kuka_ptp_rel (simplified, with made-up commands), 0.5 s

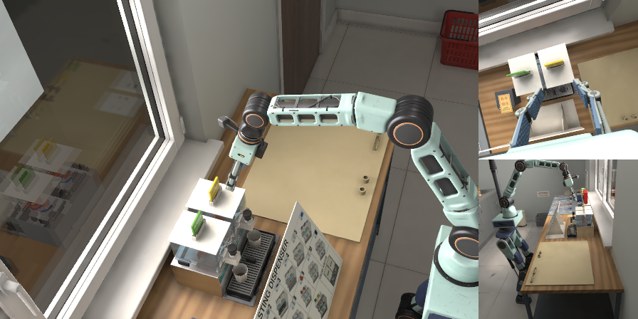R joints 9 29 13 74 -8 61 4, 665 -5 380, 29 0 -96, 0 -100 0, 74. Torso joints 416. Base. Camera 204 891 1583, 29 -59 -75, -93 -36 -8

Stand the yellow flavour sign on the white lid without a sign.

PTP_REL {A1 1.66, A2 -7.66, A3 0.30, A4 11.59, A5 1.63, A6 -4.06, A7 -0.61}
